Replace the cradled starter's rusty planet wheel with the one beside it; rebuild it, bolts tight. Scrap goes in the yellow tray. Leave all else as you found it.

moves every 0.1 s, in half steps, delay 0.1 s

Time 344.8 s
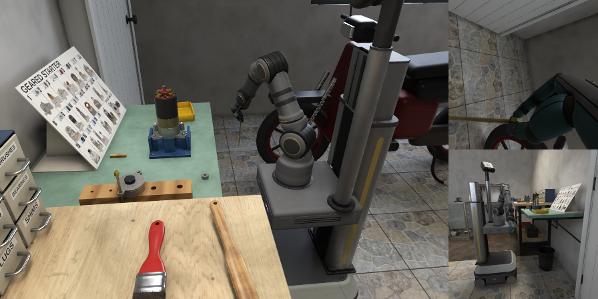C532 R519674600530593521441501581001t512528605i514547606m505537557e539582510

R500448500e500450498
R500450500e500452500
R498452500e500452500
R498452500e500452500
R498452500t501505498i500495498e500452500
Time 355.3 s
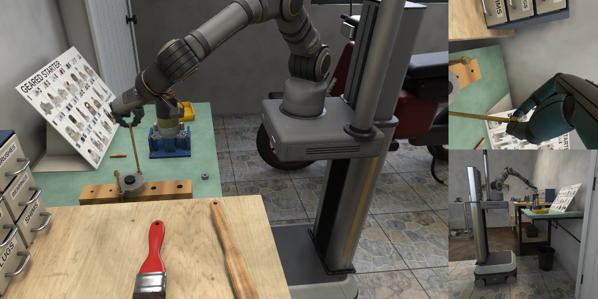C532 R445585415482585550404496473001t513528605i514547606m505537557e532524453

hold
hold
R500498504
hold
hold
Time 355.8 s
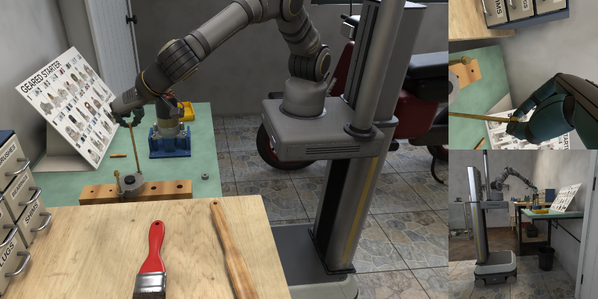C532 R445585415482585550404496473001t513528605i514547606m505537557e532524453

R500500504
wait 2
R500498502
R498498502
R496498503
R495500505
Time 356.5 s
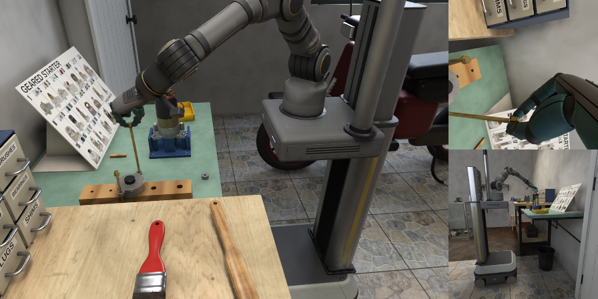C532 R445585415482585550404496473001t513528605i514547606m505537557e533524453

hold
hold
hold
R498500502
R498502500
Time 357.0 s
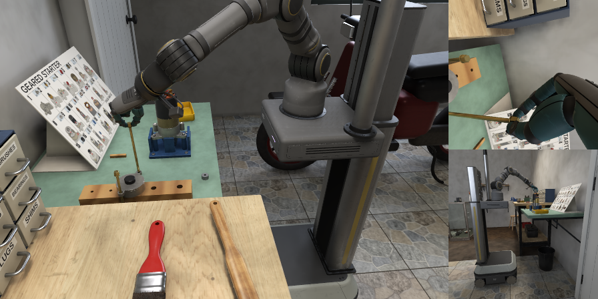C532 R444586415482585550404496473001t513528605i514547606m505537557e532524454

R498504500
R500506502
R500508502
R500508502
R500508502
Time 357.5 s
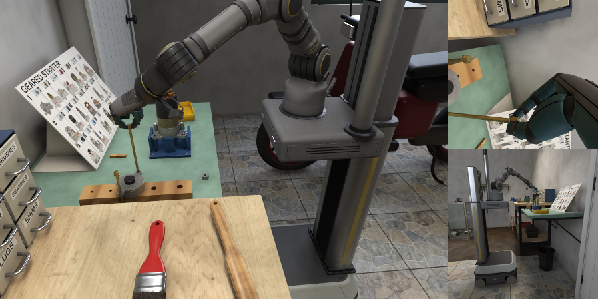C532 R444587415482585550404496473001t513528605i514547606m505537557e532525453

R500510502
R500512502
R498512502
hold
hold
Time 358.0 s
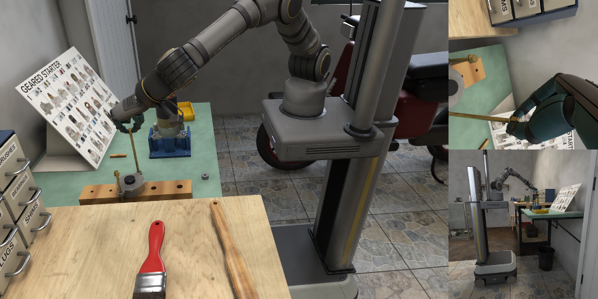C532 R444590415482585550404496473001t513528605i514547606m505537557e532525452

hold
R502516502
R502534502
R504546502
R502548502
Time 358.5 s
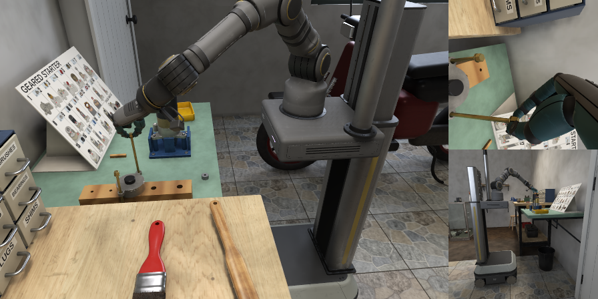C532 R444594415482585550404496473001t513528605i514547606m505537557e531526452

R504548500
R502546500
R502536502
R500524502
R500514502
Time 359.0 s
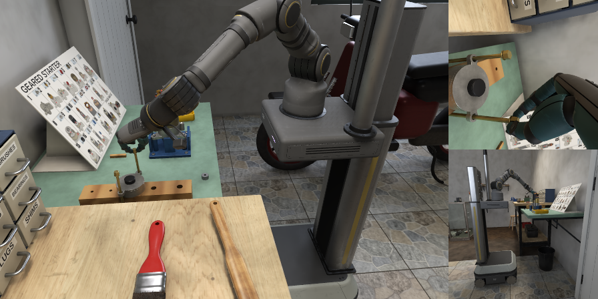C532 R445604415482585550404496473001t513528605i514547606m505537557e530530449

R500512502
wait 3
Rt500502499i500497499
Rt501500500i500499500
Rt500499500i500501500
Rt500499500i500502500
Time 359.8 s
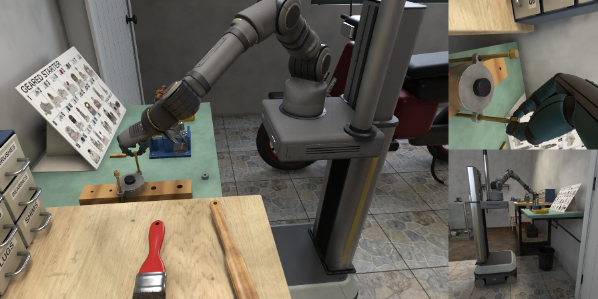C532 R445606415482585550404496473002t512527605i513548606m505537557e530530448

Rt500498500i500503500
Rt500497500i500503500
Rt500492500i499509500m500500502
Rt500491500i499511500m500499503
Rt500494500
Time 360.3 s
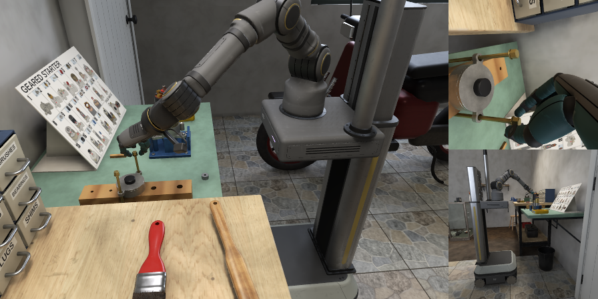C532 R445606415482585550404496473010t512522605i513553606m505537558e530531448

Rm500500502
Rm500500502
hold
Rm500500502
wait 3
R500492498
R503482492
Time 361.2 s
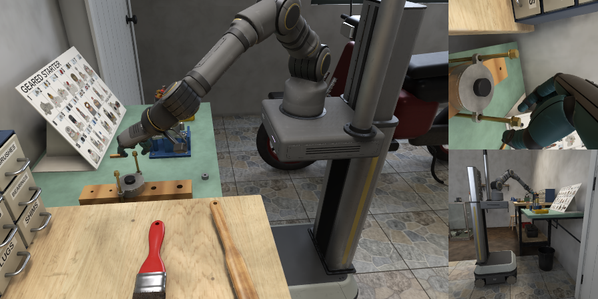C532 R445606415482585550404496473018t512518605i513561606m506536563e530530448

R505470489t500497500i500503500
R507466489t500491500i500509500
R508462501496504500500t500486499i500514499
R506458517492510499500t501482499i500517499
R506454533488514499500t500481499i500518499
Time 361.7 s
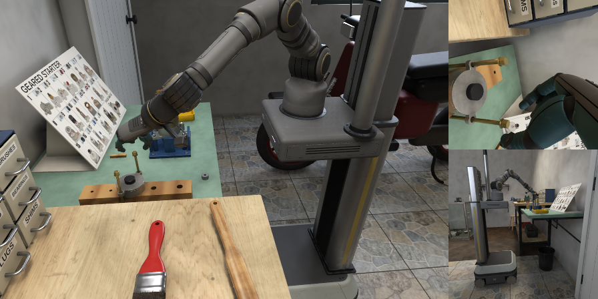C532 R446600413482585550404495473029t512511605i513568606m506536563e531529449

R505454543486516498500t500484499i500514499
R504454547486516500500
R504454551486518500500
R506454551486518500500
R506456551486518500500t501500500
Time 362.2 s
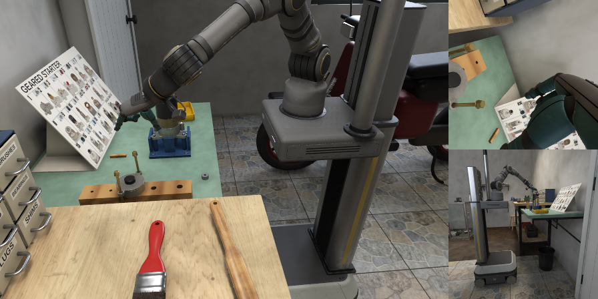C532 R448590421488590542401493485059t512490603i512588604m506536563e535521456

R506458553486516498500
R505462555486516498500
R507468559486518500500
R508472567484520500500
R509476578482522500500
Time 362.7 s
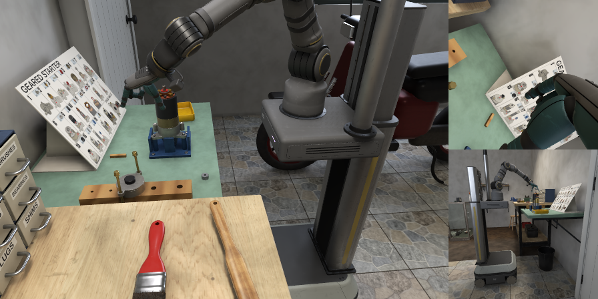C532 R449581433493594533400493500059t513490603i512588604m506536563e539514465

R508482586482522500500
R509488590482524500500
R511494592480524500500
R511496594480524500500
R511496594480524500500
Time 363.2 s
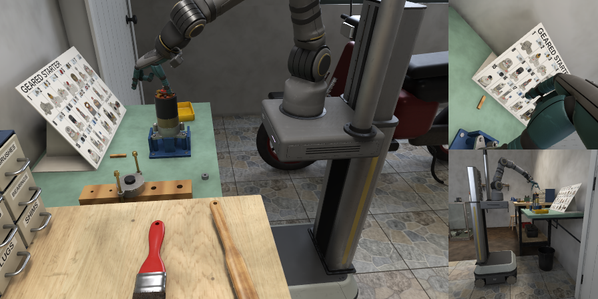C532 R452577451497598519402494518059t513490603i512588604m506536563e546509475

R509496592482524500500
R509496590482522500500
R510498584484520498500
R508498569486518498500
R504498547490512499500
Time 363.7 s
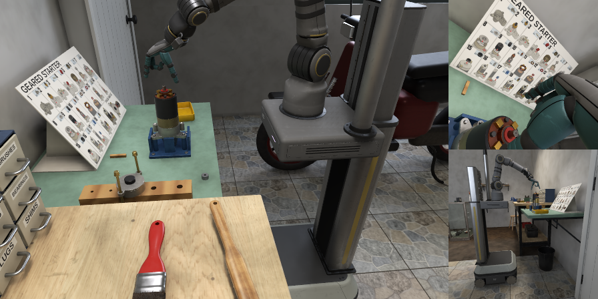C532 R455577471499600504407498536059t513490603i512588604m506536563e552506484

R501500524
hold
hold
hold
hold
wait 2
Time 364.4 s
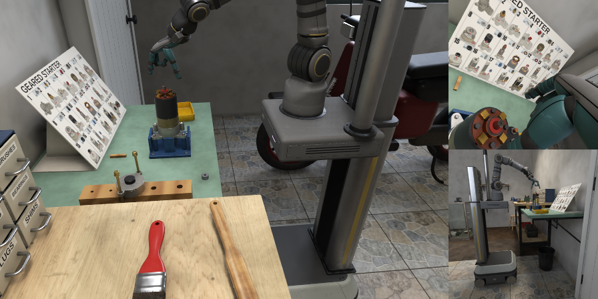C532 R455577477500600500409500541059t513490603i512588604m506536563e553506486

R498500500
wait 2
Ri501501500
Ri503501500m499501509
Ri505501500m498511528
Rt500499500i506501500m499535540
Ri505501500m500547533
Rm501542518
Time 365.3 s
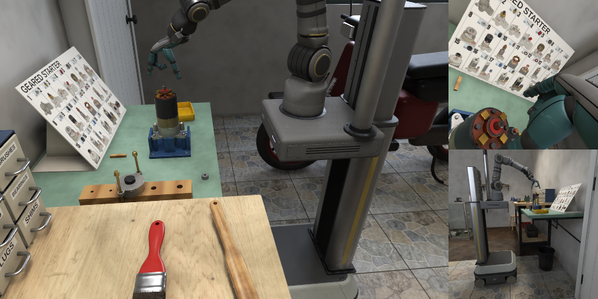C532 R455577477500600500409500541063t513490603i517588605m504544589e553506485

Rm502527503
hold
hold
R498518500t500501500i500499500
R498536500
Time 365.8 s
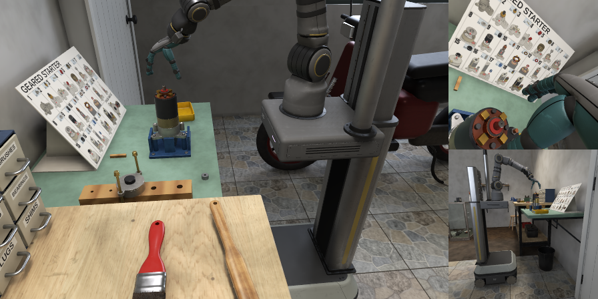C532 R455577477500600500409500541081t513489603i520589604m506589605e553506485

R498550500
R498552502m500499500
R498552502
R500552502
R498548500
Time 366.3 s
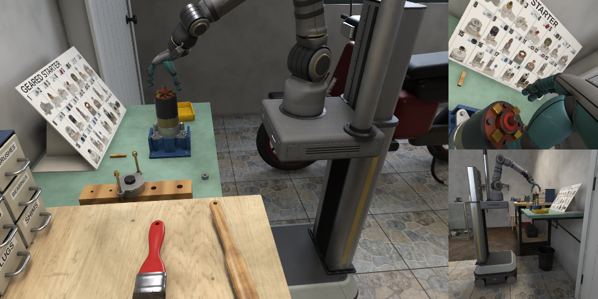C532 R455587477500600500409500541081t513490603i520588604m506589605e549507483

R498542500
R498526500
R500512502
hold
Rt500507501i500494501m500497500
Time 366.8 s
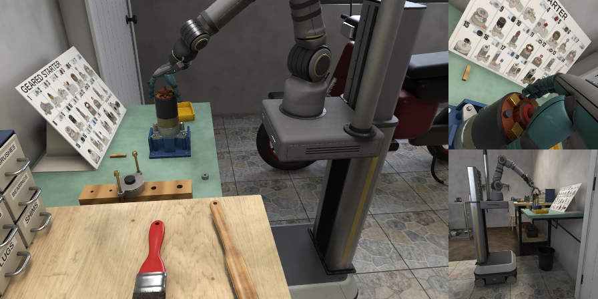C532 R455595477500600500409500541081t513490603i520588604m506588605e546508481

Rt500509501i500492501m500494500
Rt500509501i500492501
Rt500507500i500494500m500494500
Rt500506500i500495500m500494500
Rt499506500i500495500m500494500
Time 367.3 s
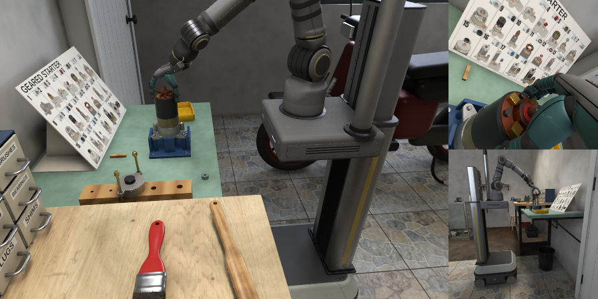C532 R455595477500600500409500541068t513500604i520579605m506583605e546508481

Rt500502500i500501500m500495500
Rt500503500i500499500m500499500
Rt501516500i500493501m500494500
Rt501529497i499485500m500488499
Rt502538493i499480499m500482498
hold
Rm499482497
Ri498481499
Rt503537492
hold
R498496502
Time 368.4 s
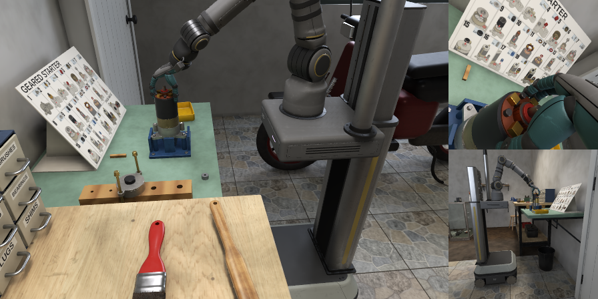C532 R455595477500600500409500541060t513504605i521577605m505577605e546508481

R498476502
R498450502
R500426502
R500410500
R500408502
